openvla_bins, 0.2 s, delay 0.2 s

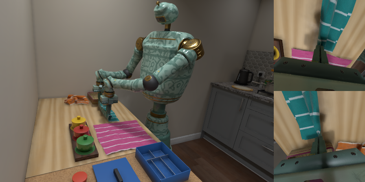R -303 70 1339, -10 95 29, -89 4 -45, 2. L -195 147 1124, -9 95 30, 90 -5 44, 2. Base. Camera 537, 10 -95 -28

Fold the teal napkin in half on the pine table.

119 137 127 128 128 128 0 119 138 127 128 128 128 0 128 128 128
